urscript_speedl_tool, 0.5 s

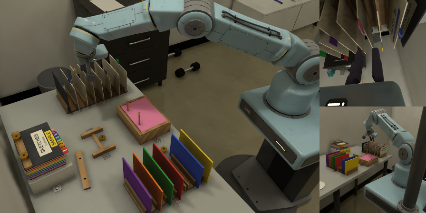R -248 586 841, -24 90 36, -83 0 -55, 19. Base. Camera 1507, 3 67 74, 100 -5 0

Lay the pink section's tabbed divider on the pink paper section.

speedl(in_tool([0.037, -0.020, 0.077, 0.00, 0.00, 0.00]), a=5)
rq_move(188)
set_base([0.000, 0.000, 0.000])
